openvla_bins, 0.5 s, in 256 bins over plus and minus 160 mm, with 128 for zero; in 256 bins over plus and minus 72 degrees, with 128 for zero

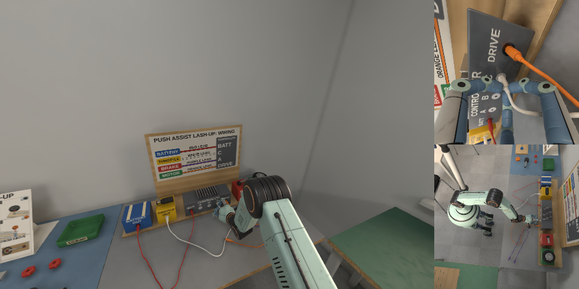R 9 378 879, -41 1 91, -12 99 -7, 7, tips 0 -15 131, 9 7 134, -7 5 133. Base. Head -19 23. Camera 739, 0 -92 -39

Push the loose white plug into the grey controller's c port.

127 127 131 128 128 128 0 128 128 128 128 128 128 128 128 128 128 128 128 128 128
